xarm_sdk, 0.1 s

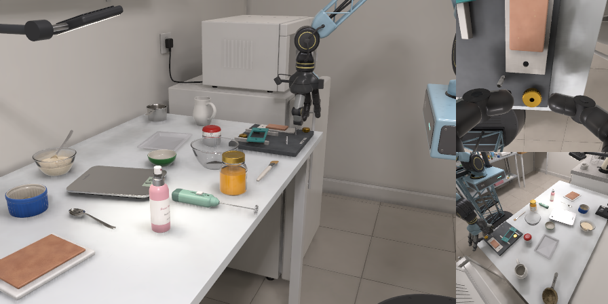R 533 -363 53, 0 1 -100, -6 -100 -1, 37, tips 0 -32 158, 30 112 168, 0 28 160, -30 111 168. Camera 264 1147 492, 32 -89 -34, -94 -34 0
arm.set_servo_cartesian([532.8, -362.8, 53.0, -179.7, 0.1, -3.4])
arm.set_gripper_position(207)
arm.move_thumb(0.0, -32.2, 157.7)
arm.move_index(30.3, 111.9, 167.6)
arm.move_middle(0.0, 28.1, 159.7)
arm.move_ring(-30.3, 110.7, 167.9)

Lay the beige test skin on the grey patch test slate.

arm.set_servo_cartesian([568.2, -360.8, 68.8, -179.6, 0.1, -3.4])
arm.set_gripper_position(283)
arm.move_thumb(0.0, -38.6, 160.6)
arm.move_index(30.3, 116.9, 163.6)
arm.move_middle(0.0, 35.3, 161.3)
arm.move_ring(-30.3, 122.7, 158.9)
